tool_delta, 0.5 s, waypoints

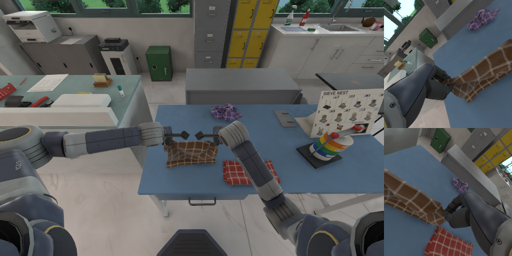R 113 540 383, 1 100 0, 0 0 100, 0, tips 18 49 120, 16 62 126, 4 58 124, -13 53 122, -28 55 109. L -110 540 384, 0 100 0, 0 0 -100, 0, tips 19 -46 122, 23 -59 127, 5 -50 124, -12 -48 122, -28 -50 110. Base. Head 0 48. Camera 1541, 0 75 67, 100 0 0

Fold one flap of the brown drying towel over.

R500462530500500500500t502524485i503475490m501492496r500500500l500500500 L500539529500500500500t501471483i497526489m500506497r500499500l500500500 B500500500
